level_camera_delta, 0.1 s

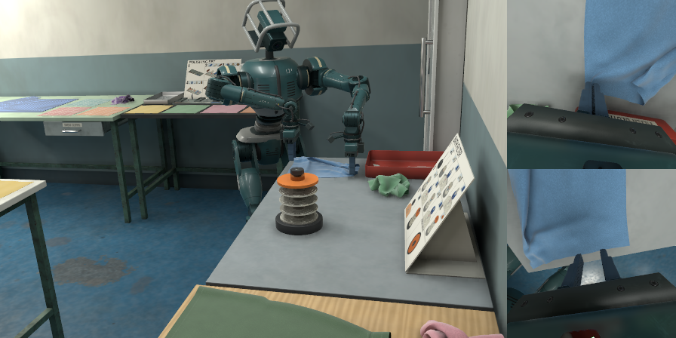R 120 650 2138, 0 100 1, -26 1 -97, 32. L 347 689 2024, 0 100 0, 28 1 96, 2. Base. Camera 712, -2 31 95, 100 6 0

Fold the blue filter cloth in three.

R493507465499500500500 L500500500500500500501 B500500500
